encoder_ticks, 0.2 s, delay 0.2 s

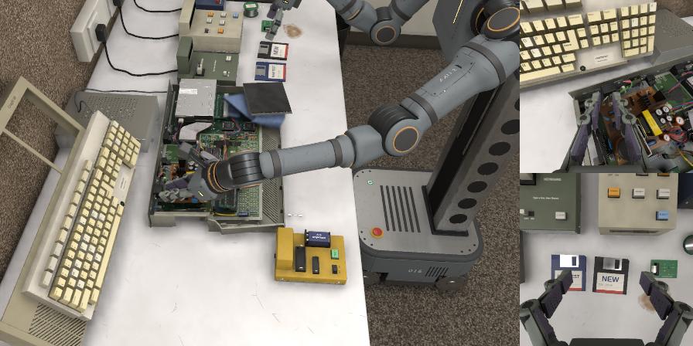R joints 24 0 106 1 -110 0, 567 -218 91, 35 0 -94, 0 -100 0, 106. L joints 49 26 40 52 -52 -47, 767 419 68, 76 -21 -62, -27 -96 0, 21. Torso joints 597. Camera 566 1093 926, 0 -65 -76, -100 -5 4
2324,2052,3254,2054,802,2051,106,2608,2348,2502,2641,1457,1509,21,597

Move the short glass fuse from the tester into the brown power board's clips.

2327,2050,3251,2052,802,2050,106,2611,2346,2482,2641,1461,1498,21,596
